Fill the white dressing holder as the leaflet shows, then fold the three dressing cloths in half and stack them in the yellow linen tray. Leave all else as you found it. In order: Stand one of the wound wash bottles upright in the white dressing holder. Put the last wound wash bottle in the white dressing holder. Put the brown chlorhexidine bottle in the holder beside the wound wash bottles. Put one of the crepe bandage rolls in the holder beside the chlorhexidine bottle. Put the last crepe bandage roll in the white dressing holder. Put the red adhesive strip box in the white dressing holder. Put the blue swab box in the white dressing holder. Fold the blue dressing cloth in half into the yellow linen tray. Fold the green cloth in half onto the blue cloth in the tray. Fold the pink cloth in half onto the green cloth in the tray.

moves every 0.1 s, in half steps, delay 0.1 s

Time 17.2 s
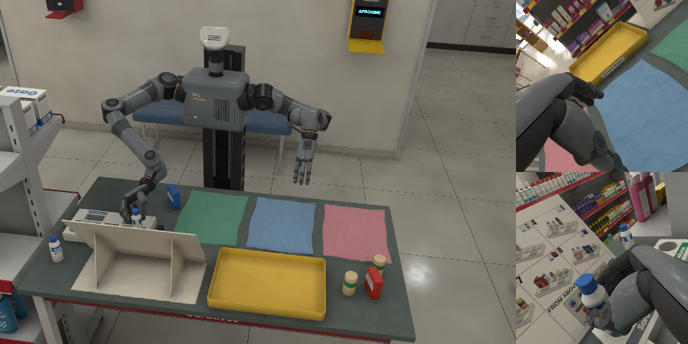C533 R400773580526549417405500470029t517522624i525568625m506567624r486543556e359721691 L555752635500600500517500598096t517513622i529394623m506393625r482393621e583744736

hold
hold
R500500500502500501500
R500502500
R500502500502500501500
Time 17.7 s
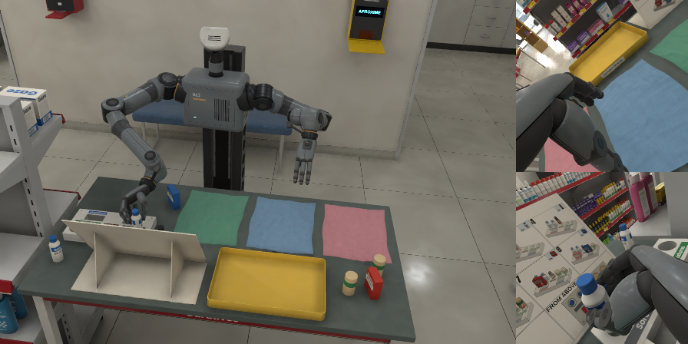C533 R400773581526550417405500470029t517522624i525568625m506567624r486543556e359721691 L555752635500600500517500598096t517513622i529394623m506393625r482393621e583744736

R499504502503500503500
R497504500503500503500
R497506500503500503500
R497508500503500503500
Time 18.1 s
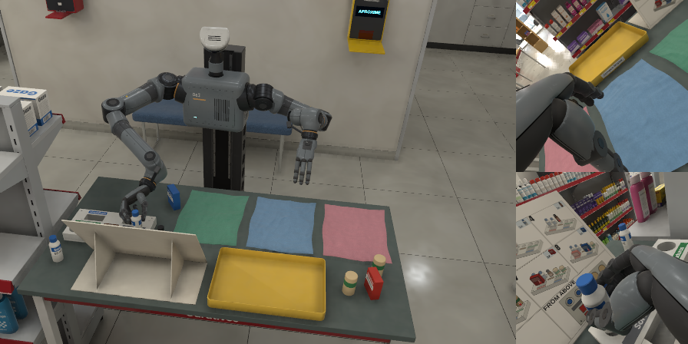C533 R400774581525552418405499470029t517522624i525568625m506567624r486543556e359721690 L555752635500600500517500598096t517513622i529394623m506393625r482393621e583744736

R497510500
R500512500
R500512500
R500510500
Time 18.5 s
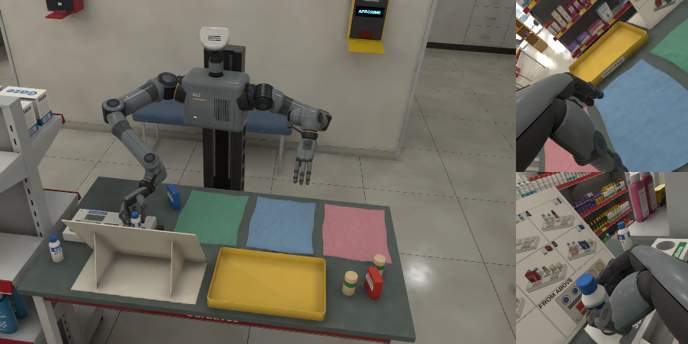C533 R399777581524553419405498470029t517522624i525568625m506567624r486543556e360722690 L555752635500600500517500598096t517513622i529394623m506393625r482393621e583744736

R502510501
R502510501
R499510502e503494497
R499512502e504490495
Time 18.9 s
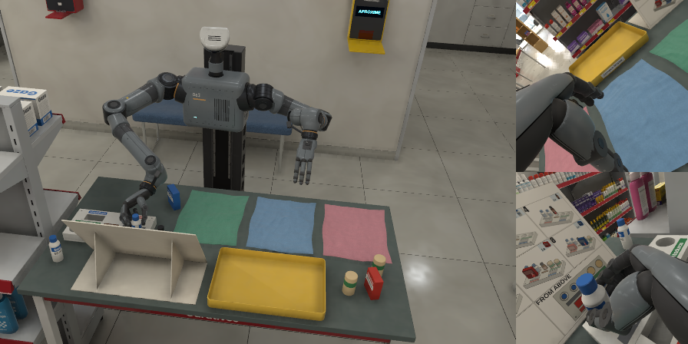C533 R400779581525553419405498470029t517522624i525568625m506567624r486543556e360723690 L555752635500600500517500598096t517513622i529394623m506393625r482393621e583744736

R500510500
R500510500
R499510502e507498495
R500510500e508496494
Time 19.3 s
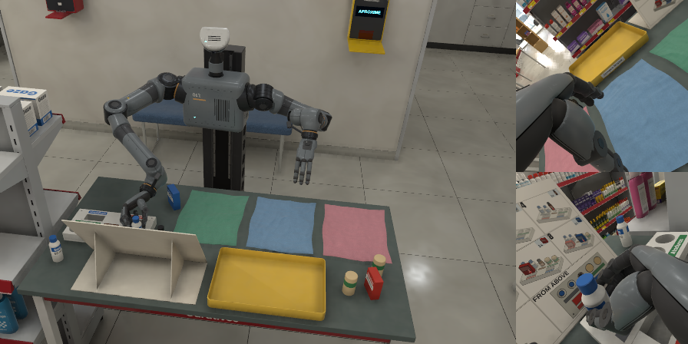C533 R399782581525553419405498470029t517522624i525568625m506567624r486543556e361722689 L555752635500600500517500598096t517513622i529394623m506393625r482393621e583744736

R500508500e508496494
R502510501e503496497
R500506500
R500500500
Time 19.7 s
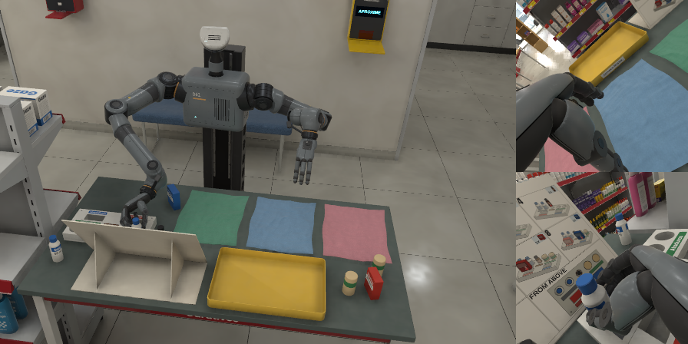C533 R399784581525553419405498470029t517522624i525568625m506567624r486543556e363721688 L555752635500600500517500598096t517513622i529394623m506393625r482393621e583744736

hold
R500500500
hold
hold
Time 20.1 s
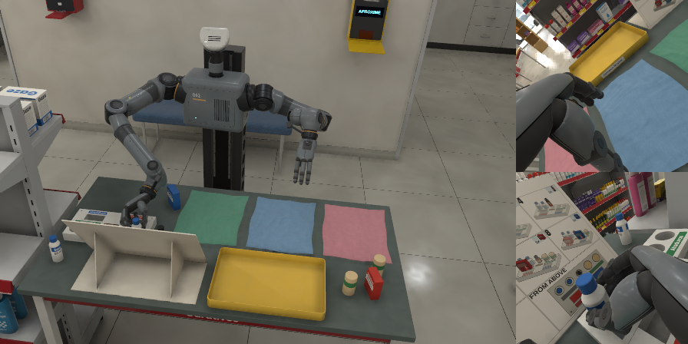C533 R399784581524553419405498470029t517522624i525568625m506567624r486543556e363721688 L555752635500600500517500598096t517513622i529394623m506393625r482393621e583744736

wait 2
Rt501505499i500497499m500498499
Rt500499500i500501500m500501500
hold
Rt500499500i500502500m500502500
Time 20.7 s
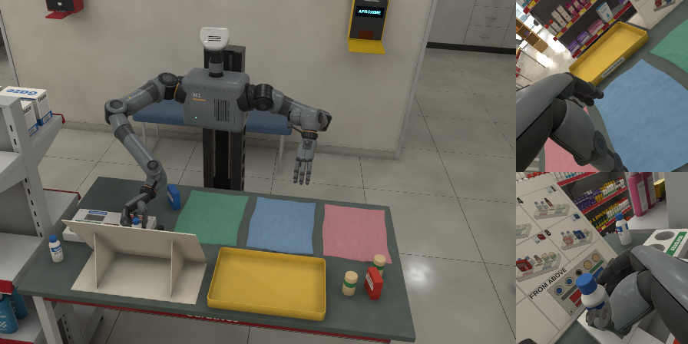C533 R399784581524553419405498470031t517521624i526569625m506568624r486543556e363721688 L555752635500600500517500598096t517513622i529394623m506393625r482393621e583744736

Rt500498500i500502500m500502500
Rt500497500i500503500m500504500
Rt500492500i501510500m500510501r500498504
Rt500488500i501514500m500515501r500499505
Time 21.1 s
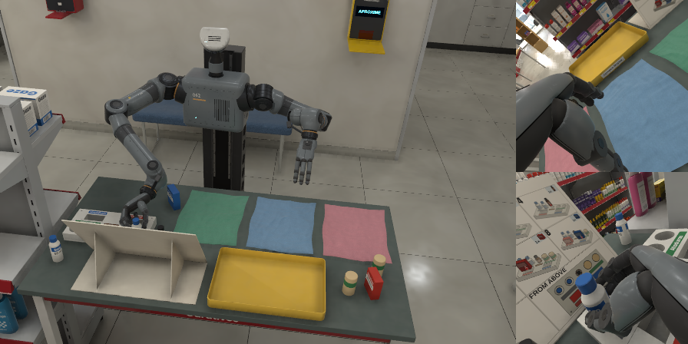C533 R399784581525553419405498470037t517518624i526573625m506571624r486543557e363721688 L555752635500600500517500598096t517513622i529394623m506393625r482393621e583744736

Ri501512499m500513500r500499505
Rt500495500r500499505
Rr500499505
Rr500499504
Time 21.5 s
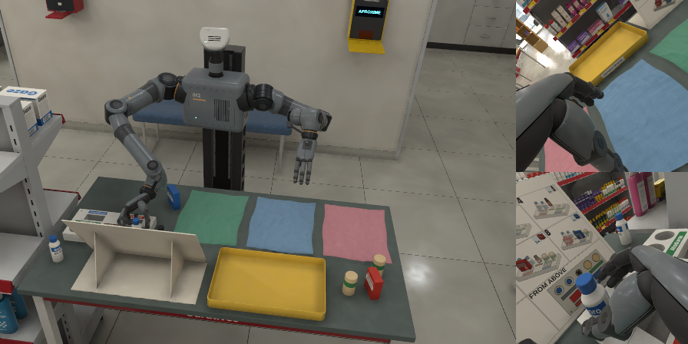C533 R399784581525553419405498470062t517508624i527586624m506586625r487541563e363721688 L555752635500600500517500598096t517513622i529394623m506393625r482393621e583744736

R498494506
R496484515
R494472523
R487462531
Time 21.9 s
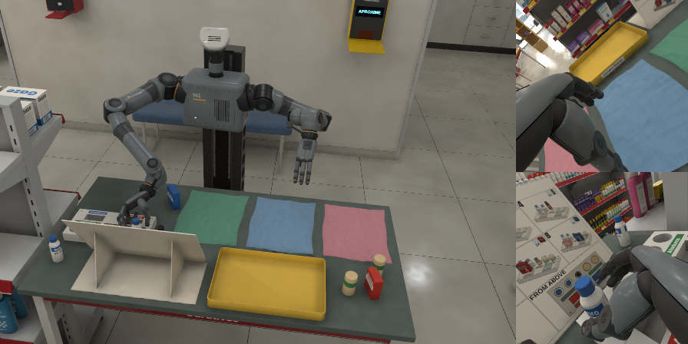C533 R399781583525553419405498470062t517508624i527586624m506586624r487540566e361720689 L555752635500600500517500598096t517513622i529394623m506393625r482393621e583744736

R481456536503498503500
R475456537506494505500
R474462528511488509500
R478474518516484515500
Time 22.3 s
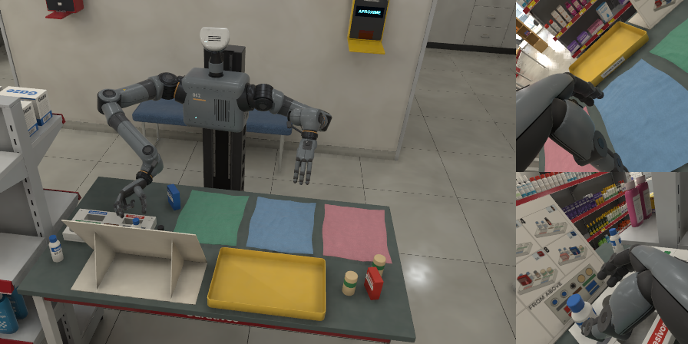C533 R395772590525556421406497467062t517508624i527586624m506586624r487540566e354713695 L555752635500600500517500598096t517513622i529394623m506393625r482393621e583744736

R480478509519480518500
R481482508519478518500
R478484508519480518500
R475482508520480516500
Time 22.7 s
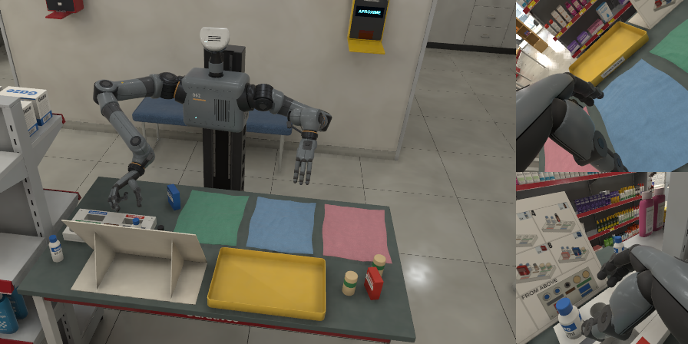C533 R390768593528570434413490453062t517508624i527586624m506586624r487540566e350705701 L555752635500600500517500598096t517513622i529394623m506393625r482393621e583744736

R475482508522480518500
R475484508520478519500
R476484507519478518500
R476482507519480518500
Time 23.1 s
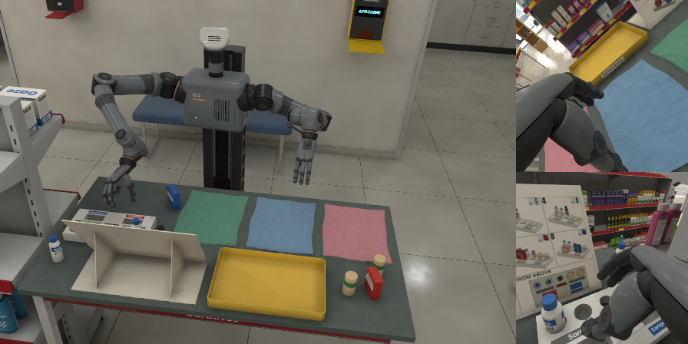C533 R385765596527583450423487438062t517508624i527586624m506586624r487540566e347699705 L555752635500600500517500598096t517513622i529394623m506393625r482393621e583744736

R476482507519480518500
R476484507519478518500
R476484507519478518500
R476484507519480518500
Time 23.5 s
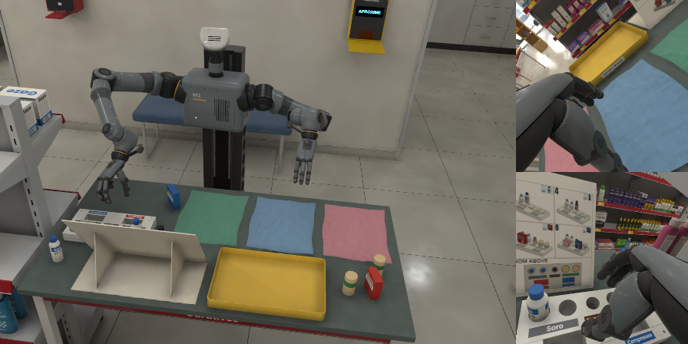C533 R380762598522592466435488425062t517508624i527586624m506586624r487540566e347695708 L555752635500600500517500598096t517513622i529394623m506393625r482393621e583744736

R476482507520480519500
R478484508520478519500
R478486508519478518500
R476486507519480518500
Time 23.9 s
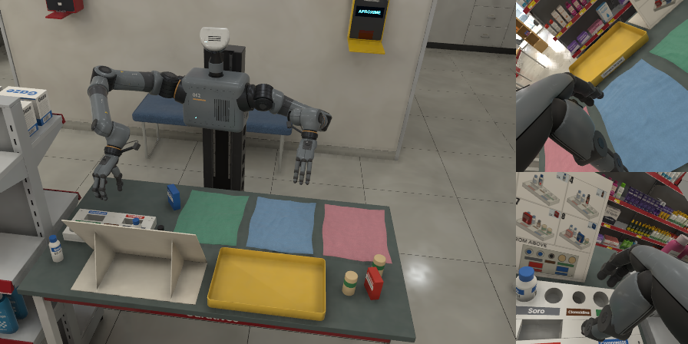C533 R375759600512598484449492414062t517508624i527586624m506586624r487540566e347693709 L555752635500600500517500598096t517513622i529394623m506393625r482393621e583744736

R479486506519482515500
R483488505517484514500
R486490504511488512500
R492494504508490509500
